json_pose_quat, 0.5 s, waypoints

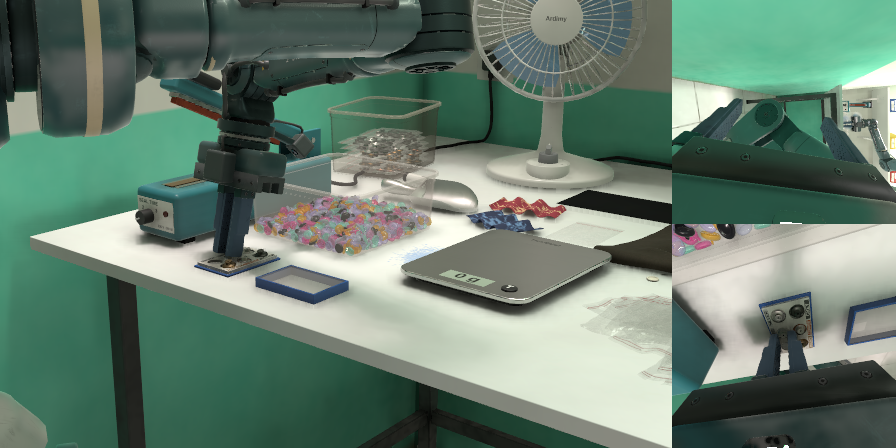R 321 -394 772, -11 21 -97, -87 -50 -1, 12. L 78 343 513, 80 -57 -18, -8 -41 91, 110. Base. Camera -788 -144 1125, 91 -32 -28, -33 -94 0
{"right": {"position": [0.321, -0.394, 0.772], "rotation": [0.063, -0.859, 0.497, 0.103], "gripper": 0.012}, "left": {"position": [0.078, 0.343, 0.513], "rotation": [0.501, 0.738, 0.214, 0.397], "gripper": 0.110}, "base": [0.000, 0.000, 0.000]}

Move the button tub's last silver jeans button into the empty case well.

{"right": {"position": [0.321, -0.395, 0.831]}}
